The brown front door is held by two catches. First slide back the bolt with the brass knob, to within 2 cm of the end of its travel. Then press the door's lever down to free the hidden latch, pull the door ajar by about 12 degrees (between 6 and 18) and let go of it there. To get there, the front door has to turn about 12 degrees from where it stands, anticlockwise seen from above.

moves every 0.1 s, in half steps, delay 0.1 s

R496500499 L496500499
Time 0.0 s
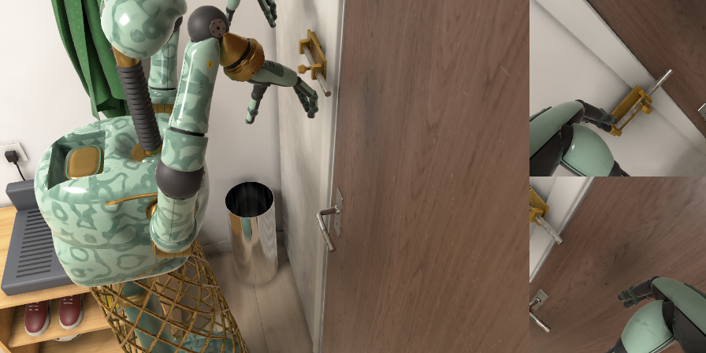C546 R501626410500600500598500519081t513490603i518589604m503590605e462627377 L486626485500600500402500481081t513510603i518411604m503411605e439627501

R496494499e502494501 L496494499e502494501
R498480499e502480501 L498480499e502480501
R498466499e502466501 L498466499e502466501
R496456499e503458505 L496456499e503458497
R496456499e503458503 L496456499e503458497
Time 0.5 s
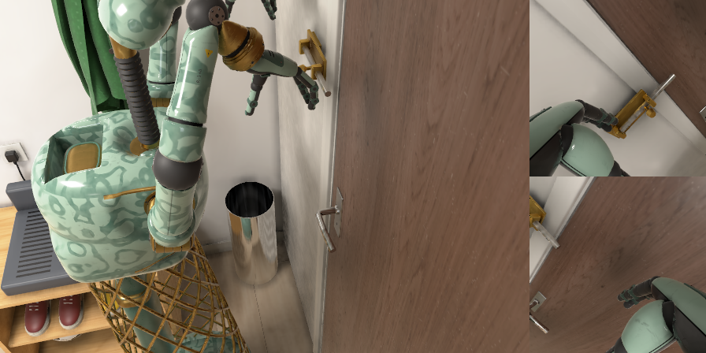C546 R501618410500600500598500519081t513490603i518589604m503590605e462620378 L486618485500600500402500481081t513510603i518411604m503411605e440620501

R496466501e503464497 L496466499e501464504
R497482501e503478497 L498482499e502480507
R498496499
hold
hold
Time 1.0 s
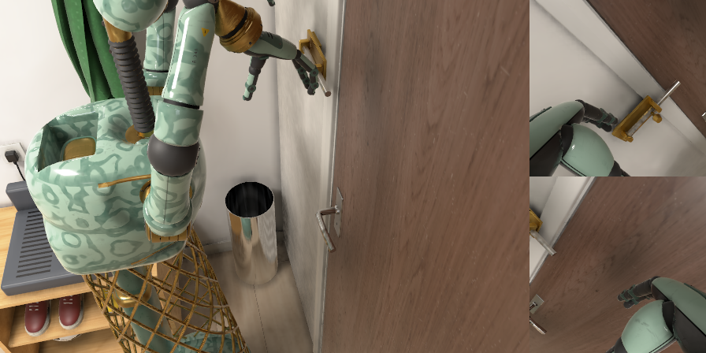C546 R501615410500600500598501519081t513490603i518589604m503590605e462615377 L487614485500600500402500481081t513510603i518411604m503411605e440615502

hold
R506502495503490497500t500501501i500499501m500498500
R518506491508480496500t500510501i500490501m500490500
R527510487510474495500t500511501i500488501m500488500
R534512485511470493500t500514501i500489500m500488500
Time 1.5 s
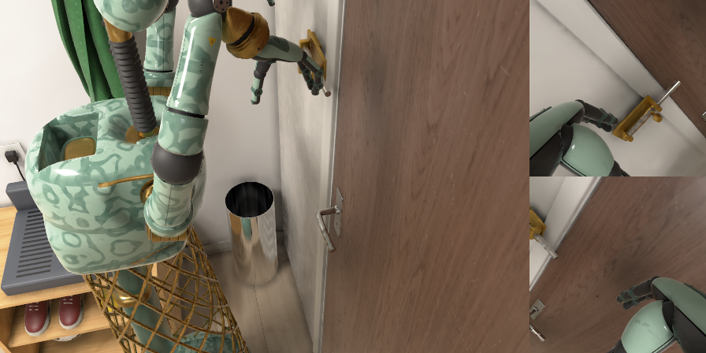C546 R505616409502600504595497532071t513497604i518580606m503582605e465617372 L486614485500600500402500481081t513510603i518411604m503411605e440615501

R534516485513466492500t500504501i500501500m500499500
R533518487514466490500t500515500i500493501m500495500
R529520488514468488500t500502500i500499500m500499500
R526520491514468488500t501515499i500489500m500494500
R523522495516468488500t500497499i500503499m500497500
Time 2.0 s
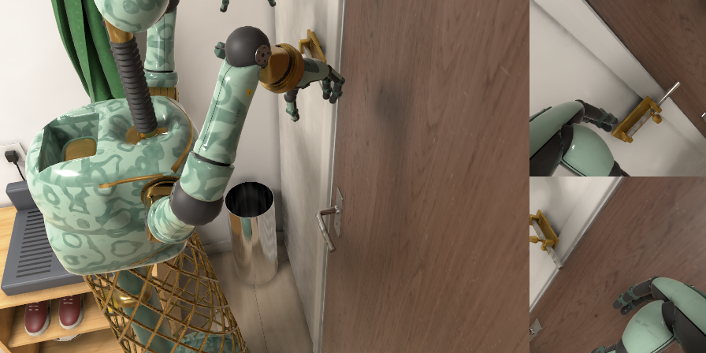C546 R515621405508598519579482558052t513509605i518573606m503575605e471626360 L487614485500600500402500481081t513510603i518411604m503411605e440615501

R522526496516468488500t500501500i500501500m500498500
R520528498517470486500t499493500i500502500m500499500
R517528499517470486500i500499500
R514528502517472486500
R509530505519472485500
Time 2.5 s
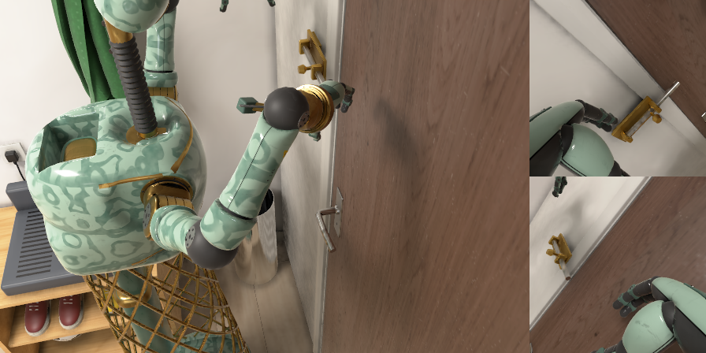C546 R521628405512592538556463574054t512507605i518573606m503573605e476638351 L487614484500600500402500481081t513510603i518411604m503411605e439615501

R506532508520472483500
R505532512520474483500
R501530517521476486500
R497530522522476484500
R494528525522478484500
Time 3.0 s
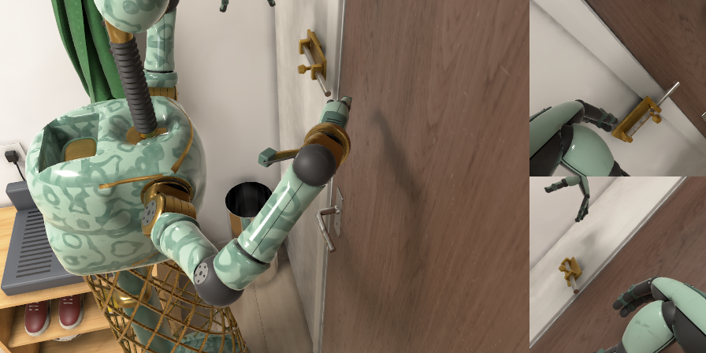C546 R523637409514580559529440575054t512506605i518573606m503573605e477651345 L487614485500600500402500481081t513510603i518411604m503411605e439615502

R492526527521482486500
R489524528521484486500
R487522529521484486500
R484518531519486487500
R484516533519490487500
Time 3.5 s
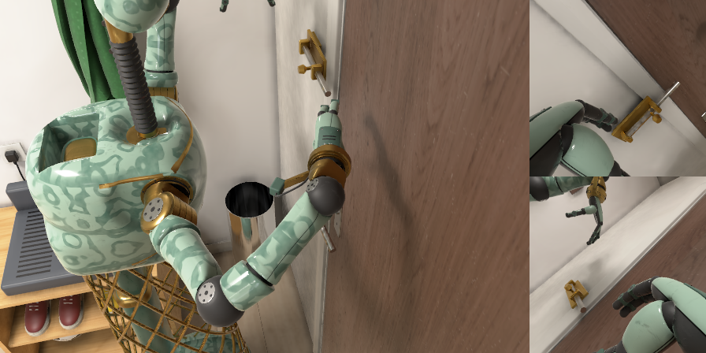C546 R521643417513565575509424564054t512506605i518573606m503573605e476658342 L487614485500600500402500481081t513510603i518411604m503411605e439615502

R482514532519492487500
R478512531518492489500
R475510532516494488500
R477510535514496488500
R476510537514496490500
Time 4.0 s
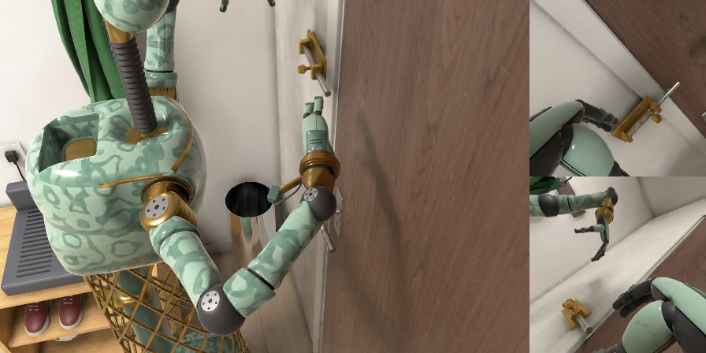C546 R516645426515549586496414550054t512506605i518573606m503573605e476662342 L487614485500600500402500481081t513510603i518411604m503411605e439615501

R475512540512498489500
R472512548510500487500
R469512553509500486500
R469510559505500485500
R470510564503502482500
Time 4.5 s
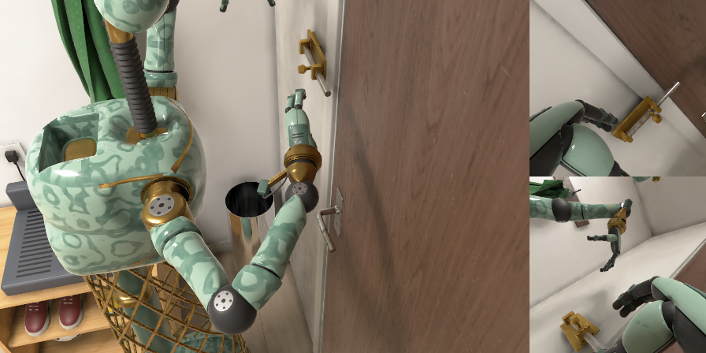C546 R508649441521539590483411542054t512506605i518573606m503573605e482665345 L487614485500600500402500481081t513510603i518411604m503411605e439615501

R472508563503506482500
R475508559503508482500
R480510557502508482500
R481510553499510483500
R483510549499512483500
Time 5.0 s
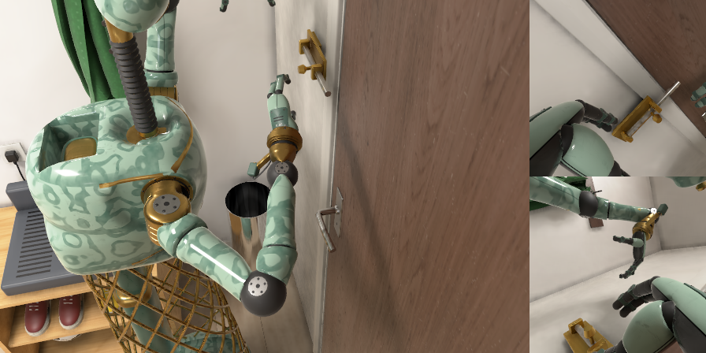C546 R504651457534533588472414543054t512506605i518573606m503573605e493670355 L487614485500600500402500481081t513510603i518411604m503411605e439615501

R483508547498514485500
R484506543497514484500e530488545
R484504539497514484500e524480543
R484500537495514484500e521474546
R483498534490516484500
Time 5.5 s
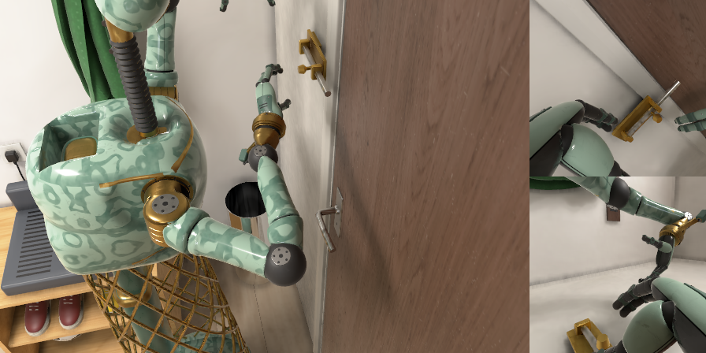C546 R501652468549530582467420549054t512506605i518573606m503573605e500666368 L487614485500600500402500481081t513510603i518411604m503411605e439615502

R482496532486518483500
R481496528484518483500
R481496519481518479500
R483494514477520478500
R485490508477522480500
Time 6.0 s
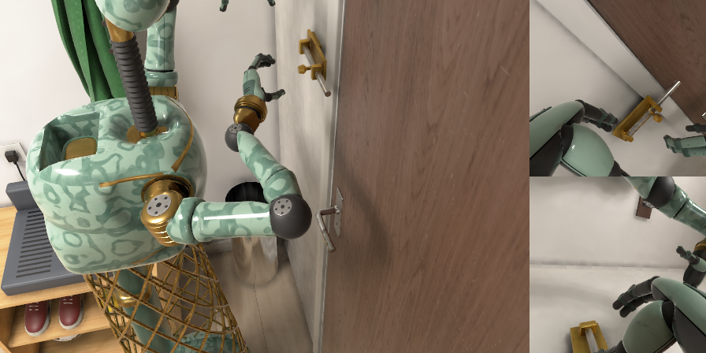C546 R498651475570532564464438570054t512506605i518573606m503573605e501650380 L486614485500600500402500481081t513510603i518411604m503411605e439615502

R486488504477520480500e478438531
R489486501477520478500e473444525
R492484498477520478500e468444521
R498482493477522480500e463448518
R500480492479522481500
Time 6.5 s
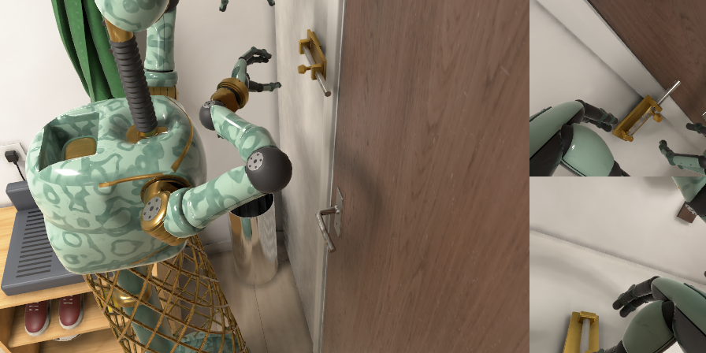C546 R497647474585529544469460587054t512506605i518573606m503573605e493633387 L486614485500600500402500481081t513510603i518411604m503411605e439615501

R502484492483516486500
R502490494490510491500 L497500497
R502494494
hold
R499500497500500500500
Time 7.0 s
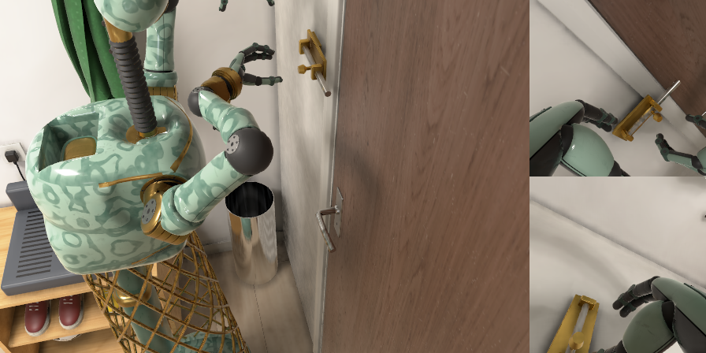C546 R498644473591525534474470592054t512506605i518573606m503573605e488628388 L486614485500600500402500481081t513510603i518411604m503411605e440615501

hold
R499502497t500503500i500498500m500496500
R510506501i500497500m500495500
R525510508t500503500m500495500
R536514511t500503500i500497500m500495500
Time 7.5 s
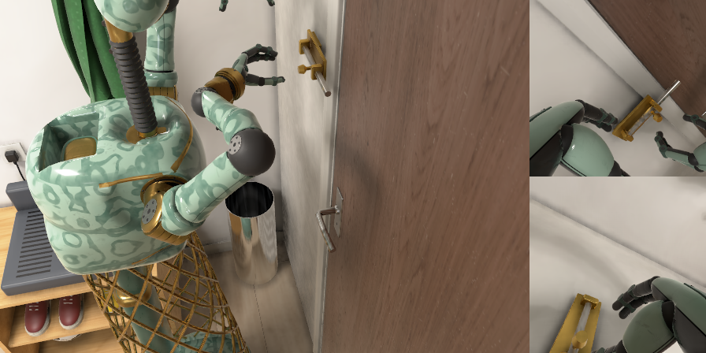C546 R501646474591525533474470592049t512508605i518571606m504568605e489629389 L486614485500600500402500481081t513510603i518411604m503411605e439615501

R540516513500498500500t500503500i500497500m500495500
R538514512t500504500i500496500m500495500
R532512510t500504500i500496500m500495500e520524504
R523508507t500504500i500495500m500495500e517520505
R515506505t500504500i500494500m500495500
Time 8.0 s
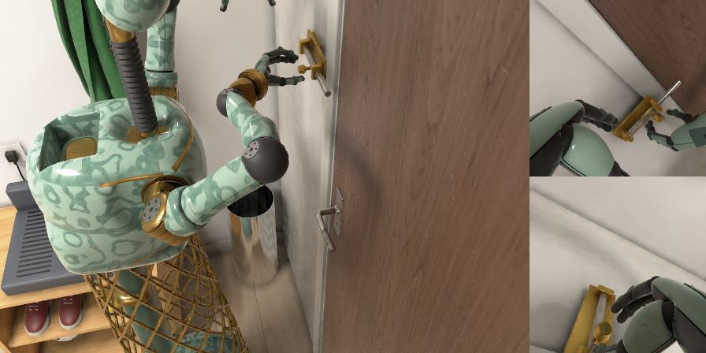C546 R512649478590526534474470592036t513514605i518565606m504560605e494634390 L487614485500600500402500481081t513510603i518411604m503411605e439615501

R508502500t500504500i500494500m500495500
R503500499t500505500i500493500m500495500
R501500498t500505500i500493500m500495500
Rt500505500i500493500m500495500
Rt500505500i500493500m500494500
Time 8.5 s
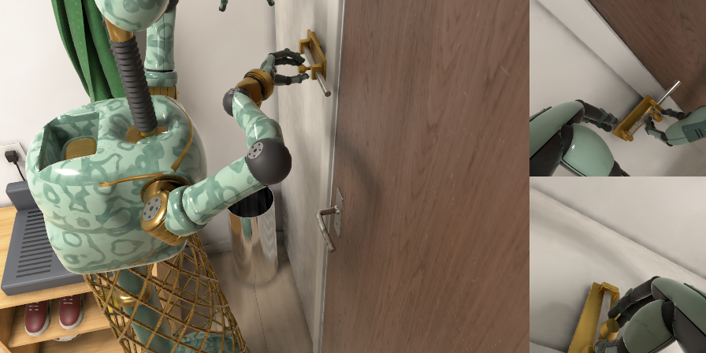C546 R513650479590525534474470592023t513519605i518555606m504554606e495635390 L486614485500600500402500481081t513510603i518411604m503411605e439615502

Rt500506500i500493500m500494500
Rt500506500i500493500m500494500
Rt500502499i500496499m500499499
Rt501511497i500492497m500497498
Rt502520493i499487494m500494496
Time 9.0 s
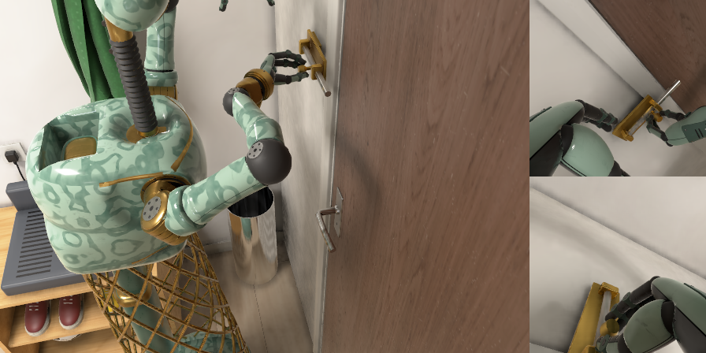C546 R513650479590525534474470592015t513522605i518550606m504549605e495635390 L486614486500600500402500481081t513510603i518411604m503411605e439615502

R498500499t503526490i499483492m500492496
R494498505
R492498512
R489498522m501495498
R485498533i497484493
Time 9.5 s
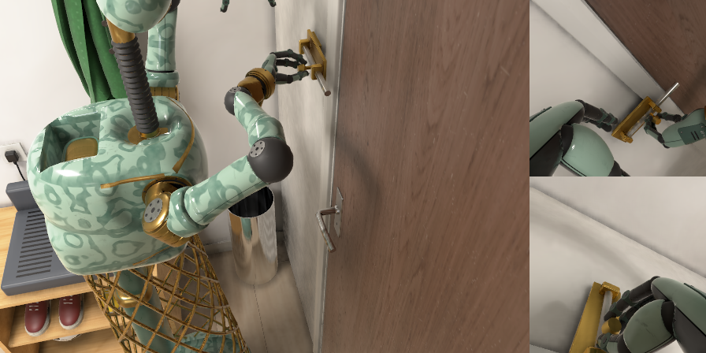C546 R514650482590526534474470592008t513526604i520548605m503545604e494635393 L487614484500600500402500481081t513510603i518411604m503411605e439615502

R481498540
R478496543 L490500505
R476496543e498508539
R475496538
R477496533
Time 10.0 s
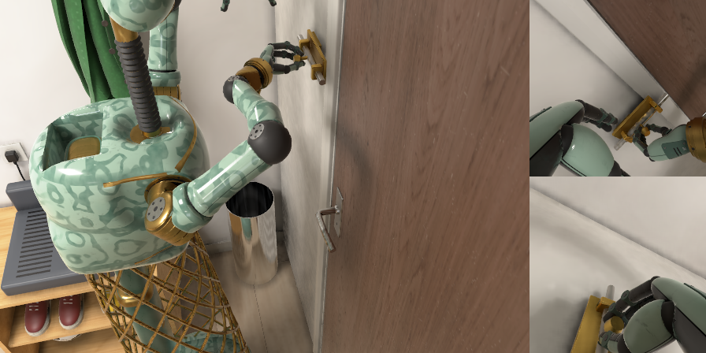C546 R512650492591526534474470592007t513527604i521547605m504545604e493635404 L487614485500600500402500481081t513510603i518411604m503411605e439615502

R480496525
R481496519
R481496513
R483496507
hold
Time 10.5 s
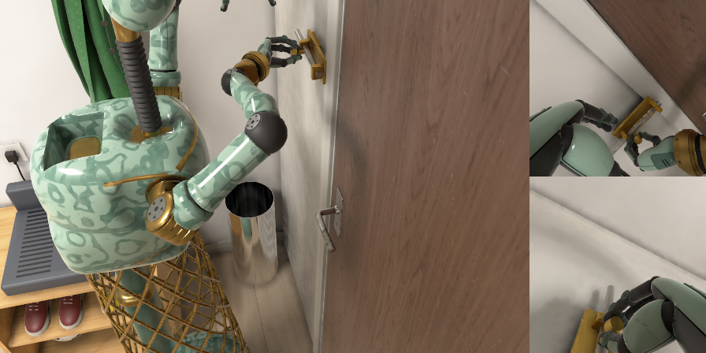C546 R511650497591526534474470592007t513527604i521547605m504545604e491635409 L487614485500600500402500481081t513510603i518411604m503411605e438615502

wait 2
R484496499t501511497i497492497m500498499
R482494498t500499500i500499500m500499500
R476494495t500499500i500501500m500502500
R473492494500498500500t500498500i501502500m500503500
R468490490503496503500t500499499i501503499m500503499
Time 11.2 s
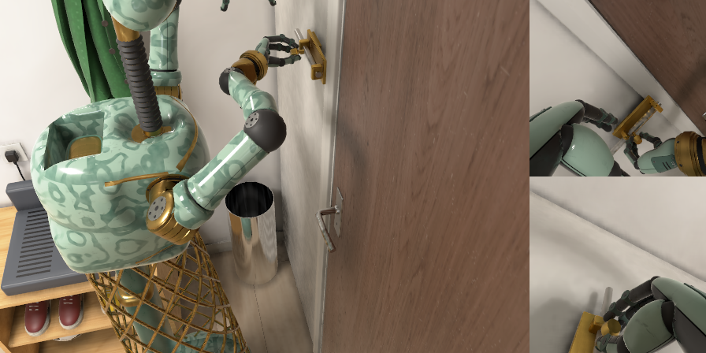C546 R508649497590526534473470592015t513520605i521548605m504548605e490634408 L486614486500600500402500481081t513510603i518411604m503411605e438615502

R469492484506494506500t500497499i500510500m500510500
R476506478509492511500t500486500i500518501m500514501e519516481
R484520470512490516500t500481501i500522501m500519502e529526474
R495536461516490522500t500486501i498517500m500517501e536538465
R502552453519492527500i497510499m500513500e540552460 L503502497
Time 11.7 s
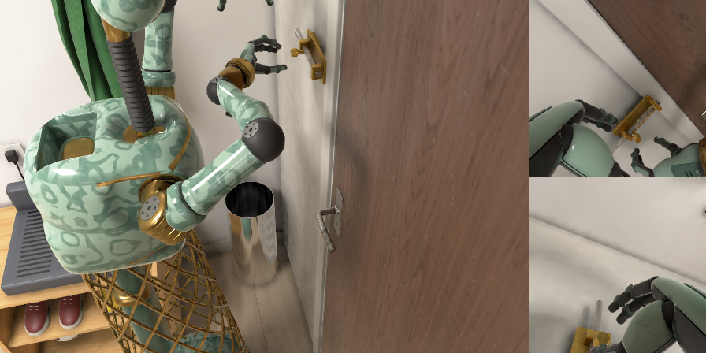C546 R502654490582534546471455585053t513505605i520572606m504569606e496638402 L487614485500600500402500481081t513510603i518411604m503411605e440615501

R507562450519498527500e539562462
R513564452518504524500e535570467
R516566455516510524500
R518568455516514522500m500501500
R523570455516516522500
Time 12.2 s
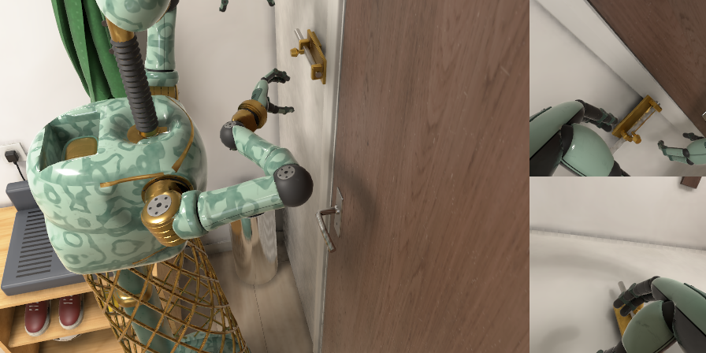C546 R506671478577543547487438577058t513504605i518575605m504574605e504657393 L486614485500600500402500481081t513510603i518411604m503411605e439615502

R528570452514520521500e510574469 L501500498
R528568450514522521500e505570470
R525568447514524521500e499564468
R521564446515526519500e494562471 L497500495
R519562445514526517500e488558471
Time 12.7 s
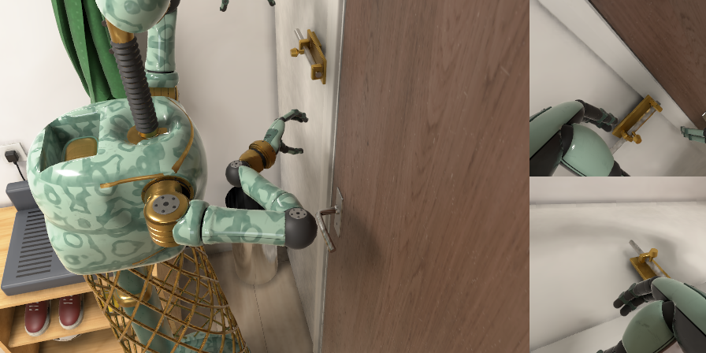C546 R513690464576552539516427567059t513504605i518575605m504575605e505676384 L487614485500600500402500481081t513510603i518411604m503411605e439615501

R515560446514526517500
R513556445514528517500
R511552445512528516500
R510550442511528518500
R508548442511528518500
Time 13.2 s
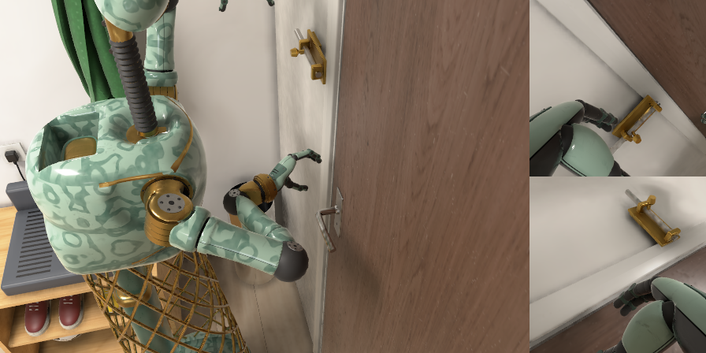C546 R517706449575561526544425549059t513504605i518575605m504575605e500688377 L486614485500600500402500481081t513510603i518411604m503411605e439615502

R504546440512530516500e479534474
R502542440512530514500e477534474
R500540441510530514500e479526474
R495536442510530516500e479520479
R495534444510528516500e479516479
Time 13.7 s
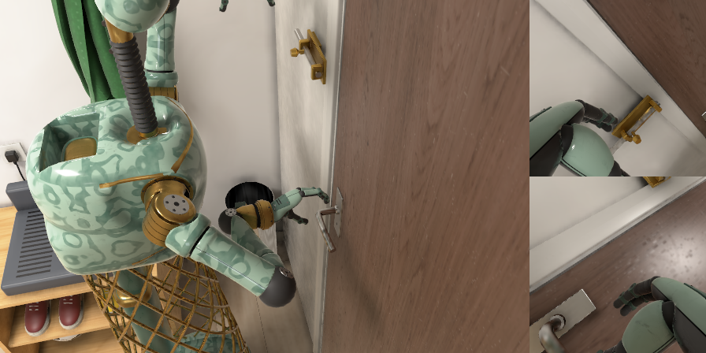C546 R518718432571569513565429526059t513504605i518575605m504575605e494696370 L486614485500600500402500481081t513510603i518411604m503411605e439615502

R495526456507522513500
R496516474504516508500
R498508487
hold
hold
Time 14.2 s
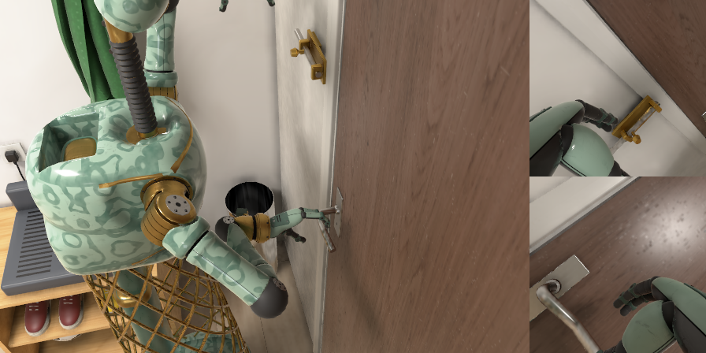C546 R517722425568573507572432515059t513504605i518575605m504575605e492698367 L486614485500600500402500481081t513510603i518411604m503411605e439615501

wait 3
R496498501
hold
hold
R496500499
hold
hold
R506512500t500503500i500494501m500495500
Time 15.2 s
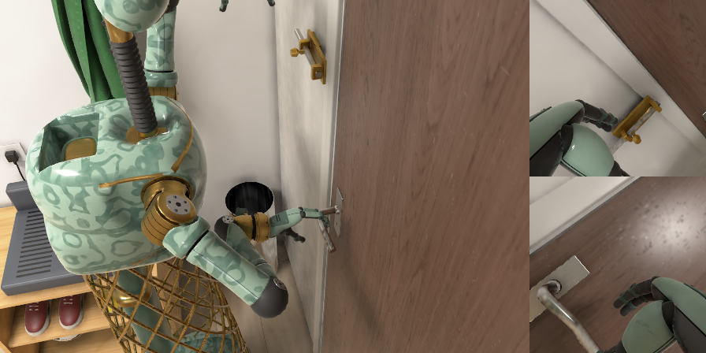C546 R517722425568573507572432515059t513504605i518575605m504575605e492698367 L486614485500600500402500481081t513510603i518411604m503411605e439615501

R516524503
R526536504i500494500m500495500
R534544504t499503500i500496500m500495500
R534546504t499503500i500496500m500495500
R530544503i500495500m500495500
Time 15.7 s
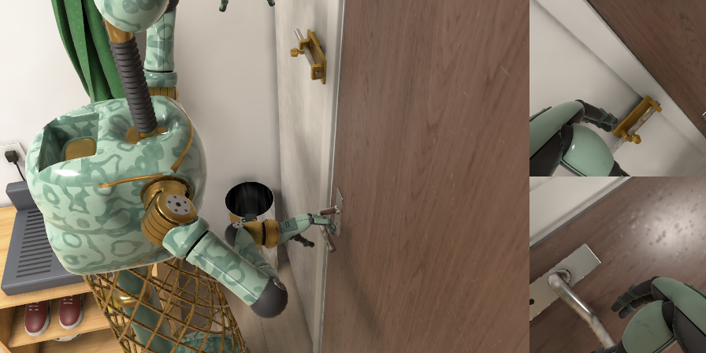C546 R524731426568573507572432515049t513507605i518568606m504568605e492698368 L486614485500600500402500481081t513510603i518411604m503411605e439615501

R525540501t500503500i500495500m500495500
R518534502t500503500i500494500m500495500
R512528502t500504500i500494500m500495500e494510505
R508522500t500504500i500494500m500495500
R506520502504500501500t500505500i500494500m500495500
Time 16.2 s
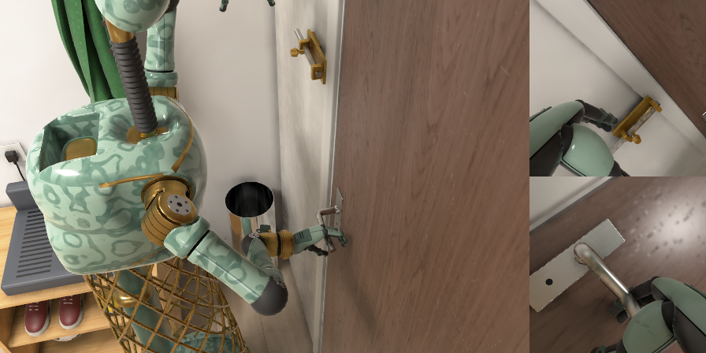C546 R530741426568573507572432515036t513511605i518560606m504561605e491701370 L486614485500600500402500481081t513510603i518411604m503411605e439615502

R505522504510500503500t500505500i500494500m500495500
R505526506515500505500t500506500i500499500m500495500
R500532508520500504500t500506500m500495500
R498536514526500504500t500506500m500494500
R497536518531500508500t500506500m500494500
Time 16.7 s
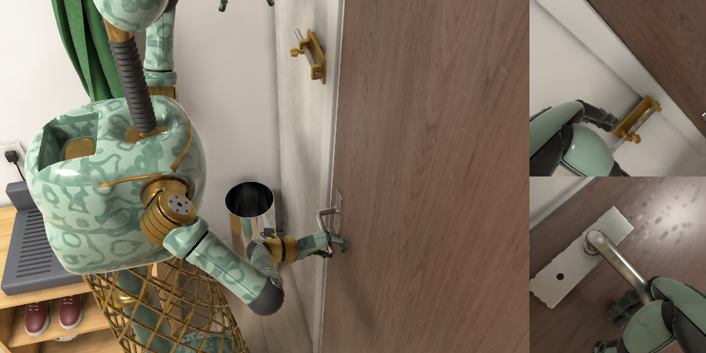C546 R532747428566574517574433505024t513519605i518556606m504553606e489704372 L486614485500600500402500481081t513510603i518411604m503411605e439615502

R495536524531500508500t500506500m500494500
R494534525530500505500t500506500m500494500
R494530527526498504500t500506500m500494500
R492526527524500505500t500506500m500495500
R493520523518500503500t500506499
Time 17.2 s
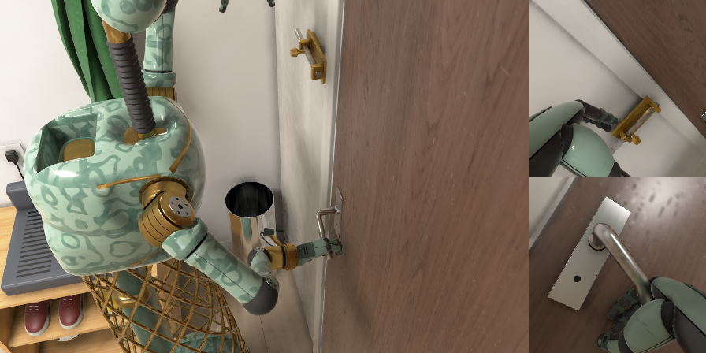C546 R531754434561570538578439487011t513527605i518557606m504544606e487708376 L486614484500600500402500481081t513510603i518411604m503411605e440615502

R492516518510500501500t500506499
R488512513504498499500t500506500
R479508506
R466506500498496499500t500504500e487510490
R455506496498494499500t500506497i499493498m500497498 L495500503
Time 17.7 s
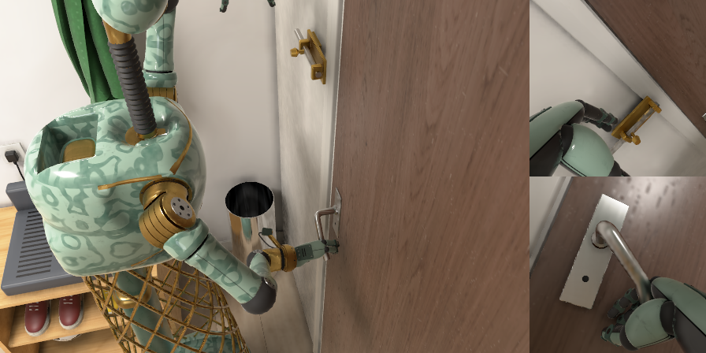C546 R528756436559568544580442483003t513535605i518557606m504542606e485710375 L487614485500600500402500481081t513510603i518411604m503411605e439615502

R445504489497492497500t502517492i499485496m500493496
R438502483491492495500t503526484i499479492m501489493
R435496473483492493500
R438490464478490491500t501511494i500489496m501496498
R442482459472490489500t501500499i500495498m500502502
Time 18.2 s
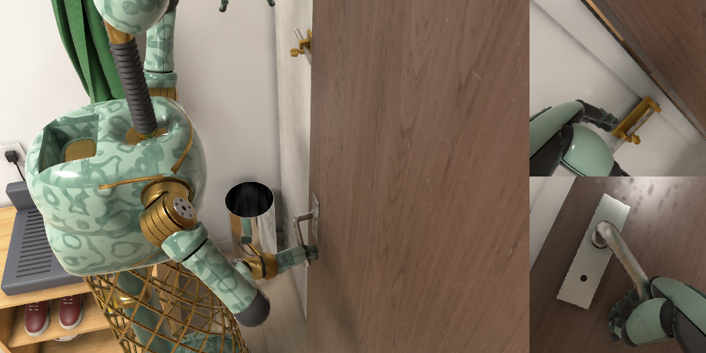C546 R514755429557570544579439494000t513547599i518550604m504533600e482708367 L486614484500600500402500481081t513510603i518411604m503411605e439615502

R447478456466490487500t500492503i500500501m500505504e484484457 L498502506
R452474458465490485500t499490503i500502501 L499502504
R458472462467492485500i500502501m499505503
R468474469471494487500
R476478478476496488500
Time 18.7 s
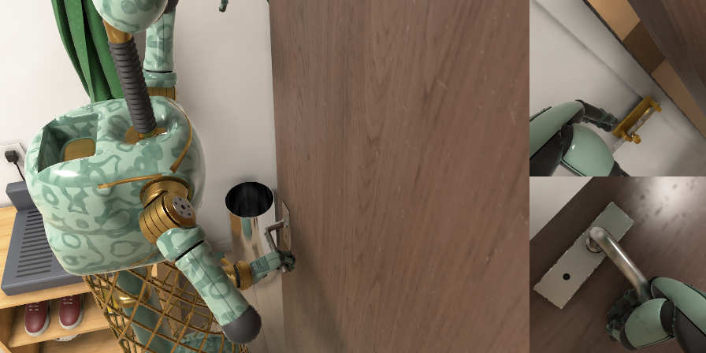C546 R500746417561574527571433522000t514539601i518553605m504537604e479703357 L486614485500600500402500481081t513510603i518411604m503411605e440615501

R484486484484498491500i500499500m500502501
R492492491489500495500t498498501
R497496497
Ri499499499
hold
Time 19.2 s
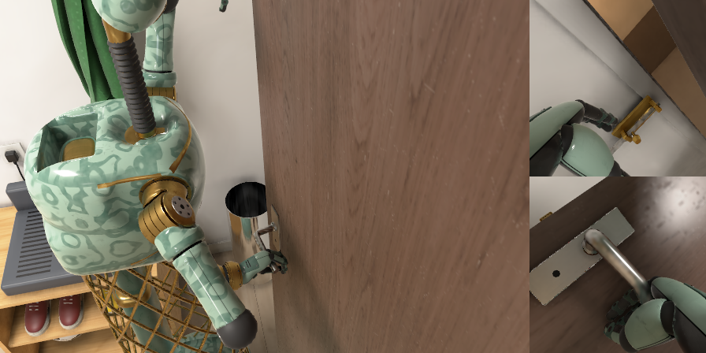C546 R498744414564574521568433529000t514538602i518553605m504538604e478702355 L487614485500600500402500481081t513510603i518411604m503411605e440615501

hold
R495496496501498498500t498498501
R490488493501498496500t498491502i500504501m500509502
R487478490504498495500t498479503i500512502m499519503
R483472486504498493500t498471502i500517501m499527501
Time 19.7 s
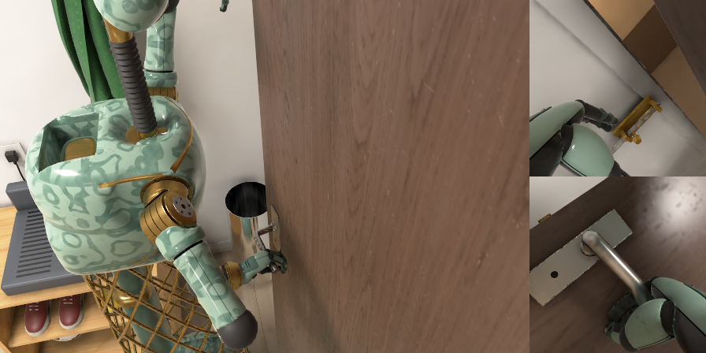C546 R497742414565573522567432529001t513535603i517554605m504542605e477701354 L487614485500600500402500481081t513510603i518411604m503411605e440615501

R482466484507498492500t499476501i500515500m500520500
R477462478507496492500m501514498
R469456471509496490500t501494499m501509499
R461450465510496488500i500501500
R454452458510496488500m500503500
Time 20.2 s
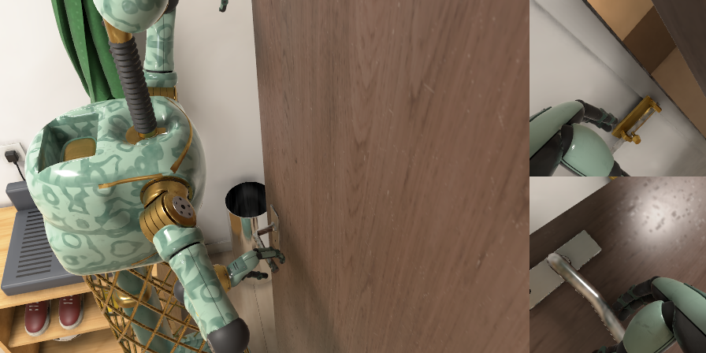C546 R491731407569566529560425526049t512508605i518571606m504569605e472694346 L486614485500600500402500481081t513510603i518411604m503411605e440615501

R452456458510496488500
R459466464509496490500
R469476473506498494500
R483486486503498497500
hold
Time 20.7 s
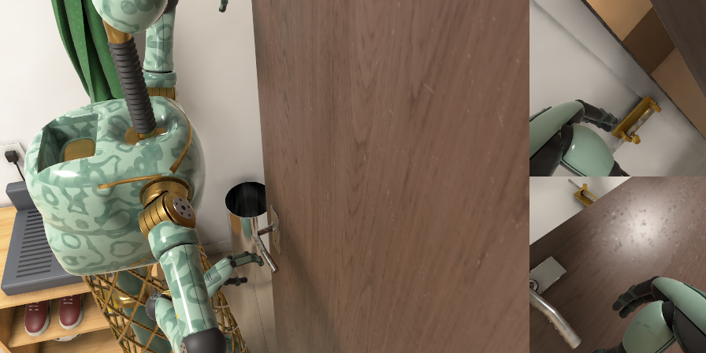C546 R481721398573558536554419522050t512508604i518571606m504571605e465686339 L486614484500600500402500481081t513510603i518411604m503411605e440615501

hold
hold
hold
R496500501
hold
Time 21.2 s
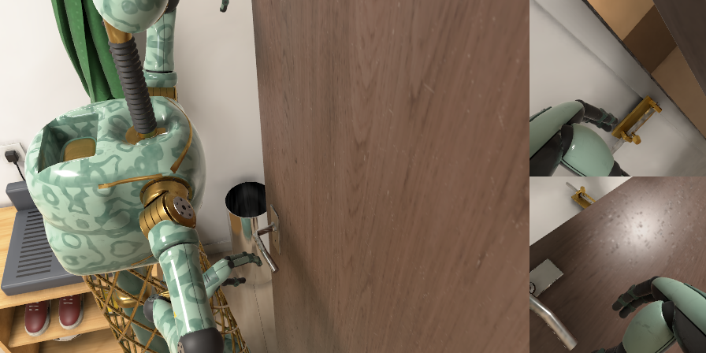C546 R481720398573558537553418522050t512508604i518571606m504571605e465686339 L487614485500600500402500481081t513510603i518411604m503411605e440615501

hold
hold
hold
hold
hold
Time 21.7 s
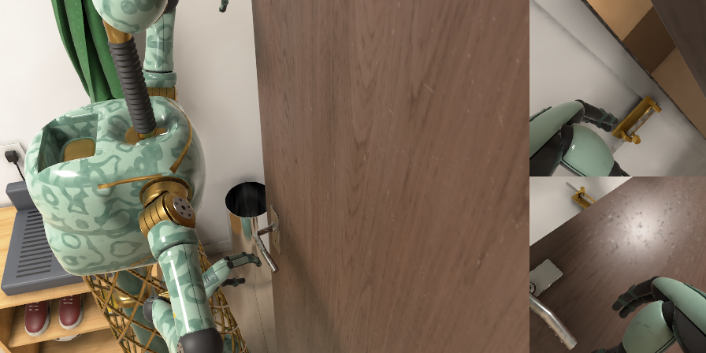C546 R481721398573558537553418522050t512508604i518571606m504571605e465686339 L486614485500600500402500481081t513510603i518411604m503411605e440615501

hold
hold
hold
hold
hold
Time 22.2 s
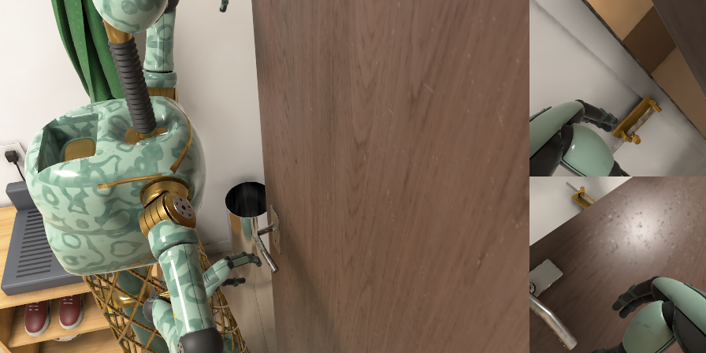C546 R481720398573558537553418522050t512508604i518571606m504571605e465686339 L486614485500600500402500481081t513510603i518411604m503411605e440615501

done
